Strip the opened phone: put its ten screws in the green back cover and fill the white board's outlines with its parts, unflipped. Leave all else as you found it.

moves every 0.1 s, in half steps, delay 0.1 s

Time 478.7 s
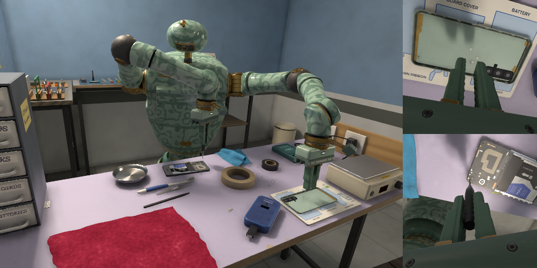C520 R506584457500600500440500420011e438506461 L583595404502600493411498454012e593526478

hold
R501498501
hold
hold
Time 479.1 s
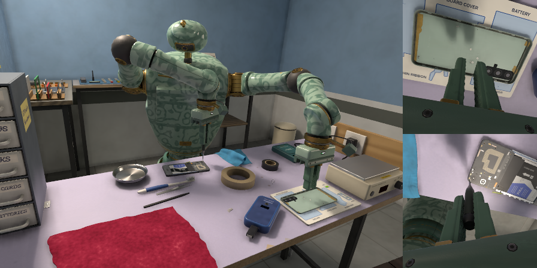C520 R507584458500600500440500420011e438506461 L583595404502600493411498454012e593526478

hold
R499496501
R499494501
R500492503
R501492501
R500490500
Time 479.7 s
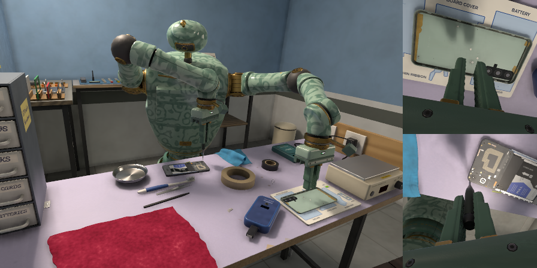C520 R507583458500600500440500420011e438505461 L583595404502600493411498454012e593526478

R499488501
R499486501
R500486503
R501486501
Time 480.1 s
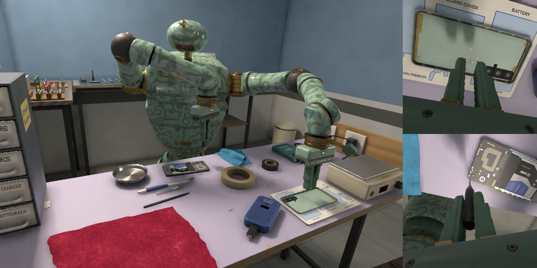C520 R507580458500600500440500420011e438504462 L583595404502600493411498454012e593526478

R500490500
R500494500
hold
R499498501
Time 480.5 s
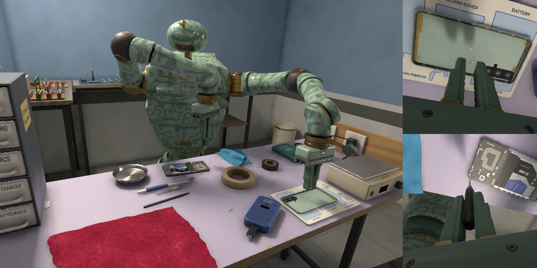C520 R507579458500600500440500420011e438503462 L583595404502600493411498454012e593526478

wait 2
L474498516508500503497
R501498501 L445498534515500508500
L423498546521500511500
L411498554526500514500
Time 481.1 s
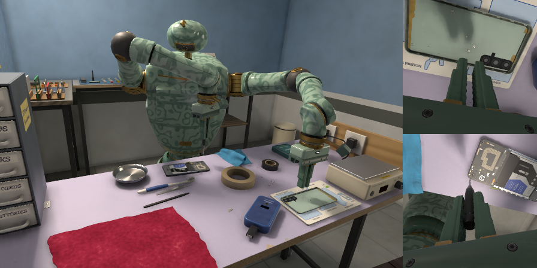C520 R507579458500600500440500420011e438503462 L577595407499600499411499453009e592525478

L404498555528500515500
L403498556528500515500
L402496559528500515500
L405496559528500515500
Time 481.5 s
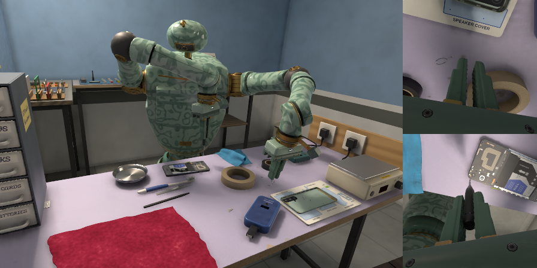C520 R507579458500600500440500420011e438503462 L558595419489598519412499453009e589524475

L404498558529500514500
L404496558530500516500
L404494558529500517500
L405496556528500515500
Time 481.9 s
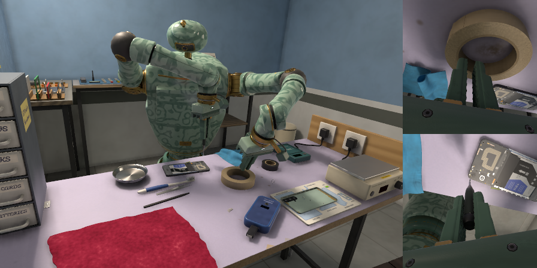C520 R507579458500600500440500420011e438503462 L537594432479590539412500453009e584526472

L405496556528500515500
L407498558525500515500
L422512560519500512500
L442528558512500508500e493524495
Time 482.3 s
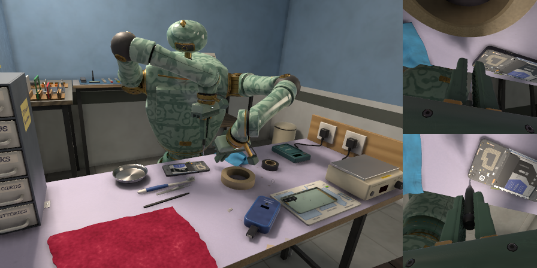C520 R507579458500600500440500420011e438503462 L517594445471577556412500453009e578532468

L464526546
L479518536
L483510529
L488504525
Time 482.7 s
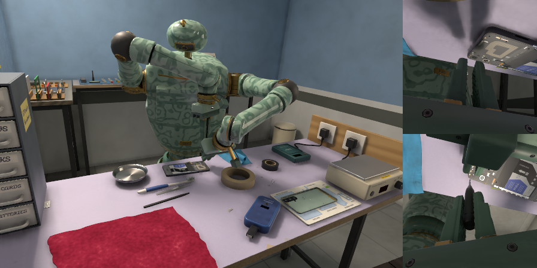C520 R507579458500600500440500420011e438503462 L508599455468573560412500453009e578535467

L494500514
L498498504
hold
hold
L499498501500500500497
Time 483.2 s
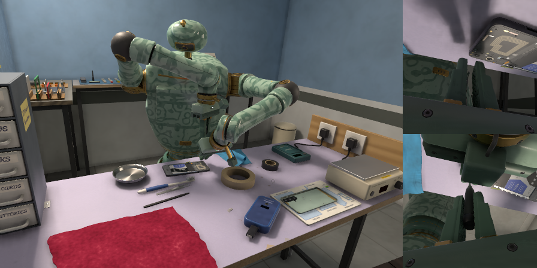C520 R507579458500600500440500420011e438503462 L506599459468573560412500453009e579536468

hold
hold
hold
hold
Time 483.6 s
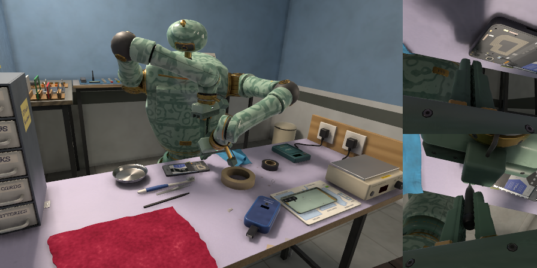C520 R507579458500600500440500420011e438503462 L506599459468573560412500453002e578536468

hold
R501494501
R501490501
R501484501
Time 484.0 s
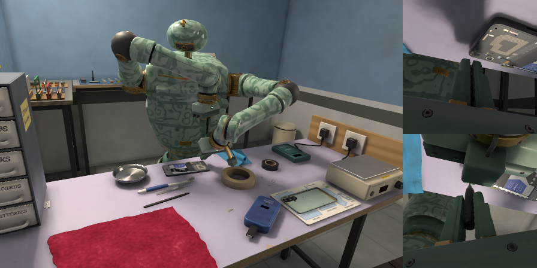C520 R507578458500600500440500420011e438503462 L506599459468573560412500453002e578536468

R500480503
R500486503
hold
L501500501
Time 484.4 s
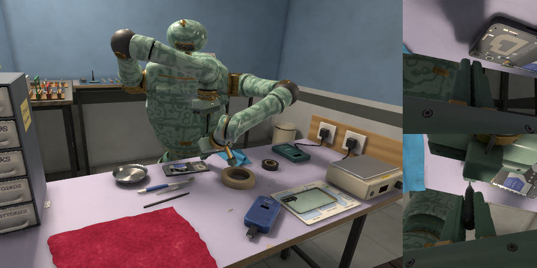C520 R507575458500600500440500420011e437502463 L506599459468573560412500453002e578536468

hold
L501496499
L509478483
L521460467
L543452452494500497500
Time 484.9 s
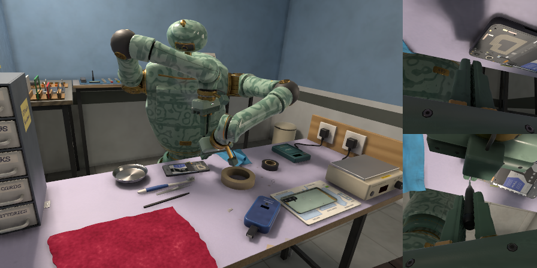C520 R507575458500600500440500420011e437502463 L507598457468573560412500453002e578535468

L562458443486500494500
L579476441479500489500
L589494443474500486500
L592504443471500483500
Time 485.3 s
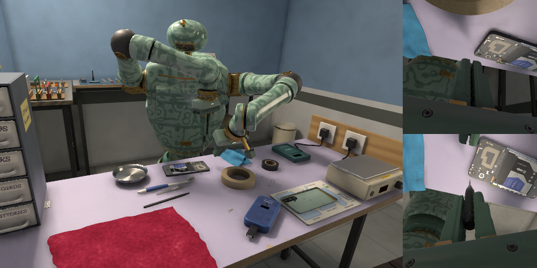C520 R507575458500600500440500420011e437502463 L520590445471580553412499453002e581528470

R500498500500506500500 L595506444471500483500
R497498500500534500500 L595504444471500483500
R494498500500564500500 L596504442470500484500
R492498500499590499500 L593504442470500484500
